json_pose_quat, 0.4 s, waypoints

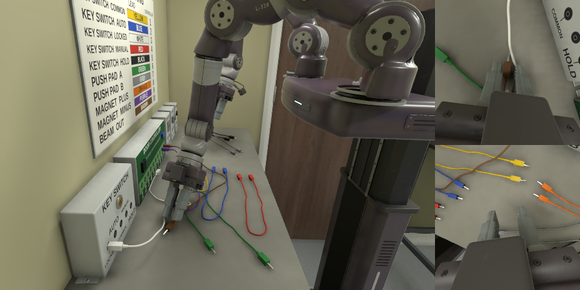R 356 -311 167, 30 24 -93, 57 -82 -2, 31. L 450 164 38, 25 53 -81, 89 -45 -2, 21. Base. Camera 358 672 419, -2 -93 -36, -100 1 4
{"right": {"position": [0.356, -0.311, 0.167], "rotation": [0.069, -0.937, -0.292, -0.180], "gripper": 0.031}, "left": {"position": [0.450, 0.164, 0.038], "rotation": [0.170, -0.811, -0.498, -0.255], "gripper": 0.021}, "base": [0.000, 0.000, 0.000]}

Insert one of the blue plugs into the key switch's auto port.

{"right": {"position": [0.355, -0.311, 0.167], "rotation": [0.070, -0.937, -0.292, -0.181]}, "left": {"position": [0.450, 0.164, 0.023], "rotation": [0.167, -0.812, -0.499, -0.254], "gripper": 0.016}}
